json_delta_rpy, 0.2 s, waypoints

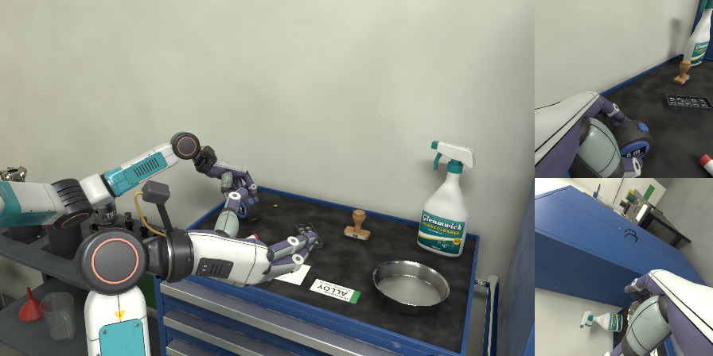R 523 -99 1262, 74 67 9, 65 -66 -38, 93, tips 15 -10 122, 21 103 119, 4 105 123, -13 105 119, -28 101 98. L 636 444 1007, 20 -51 -84, -93 -38 0, 49, tips 15 -16 122, 24 -79 123, 7 -79 122, -8 -30 74, -18 -31 66. Camera 336 -606 1560, 30 86 -40, 95 -32 2

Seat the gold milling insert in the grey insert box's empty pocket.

{"right": {"position": {"x": -0.1, "y": 0.0, "z": 0.1}}, "left": {"position": {"x": -0.5, "y": 1.8, "z": 13.5}, "rotation": {"roll": 0.5, "pitch": 0.2, "yaw": 1.3}, "thumb": {"thumb_x": 0.1, "thumb_y": 0.0, "thumb_z": 0.0}, "index": {"index_x": -0.1, "index_y": -0.8, "index_z": 0.1}, "middle": {"middle_x": 0.0, "middle_y": -0.4, "middle_z": 0.0}, "ring": {"ring_x": -0.5, "ring_y": -1.0, "ring_z": 3.0}, "little": {"little_x": 0.1, "little_y": -0.6, "little_z": 3.9}}}
